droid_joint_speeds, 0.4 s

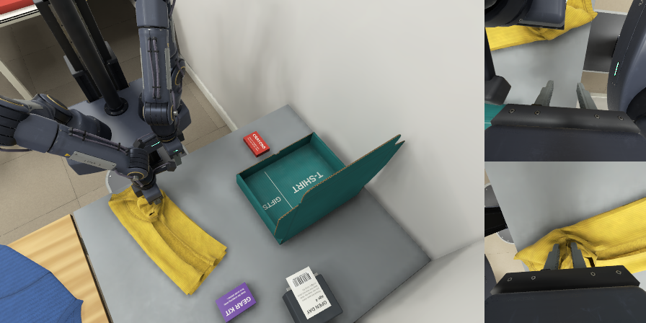R joints -16 45 15 113 -45 42 -23, 376 -29 37, 0 0 -100, 100 0 0, 22. L joints -55 24 -30 128 -9 40 -56, 311 89 112, 0 0 -100, -100 0 0, 46. Torso joints 445. Base. Camera 887 -8 985, -43 27 -86, 53 85 0

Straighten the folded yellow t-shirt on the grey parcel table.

[0.01, -0.02, 0.01, 0.00, 0.01, 0.01, -0.02, 0.69, 0.00, 0.00, 0.00, 0.00, 0.00, 0.00, 0.00, 0.58, 0.000, 0.000, 0.000, 0.000]
